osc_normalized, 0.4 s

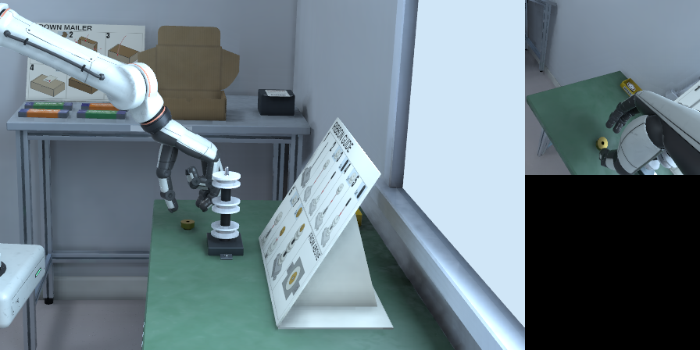R 522 73 60, -1 -1 -100, 90 44 -1, 44, tips 22 34 176, 34 99 178, 9 99 178, -14 57 94, -30 55 85. Camera 697 -1702 621, -1 96 -27, 100 2 4

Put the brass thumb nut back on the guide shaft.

[-0.010, -0.003, -0.106, -0.001, 0.000, 0.015, 0.36, 0.000, 0.000, 0.000, 0.000, -0.010, -0.001, -0.003, -0.007, 0.000, 0.000, 0.000, 0.000, 0.000, 0.000, 0.000]
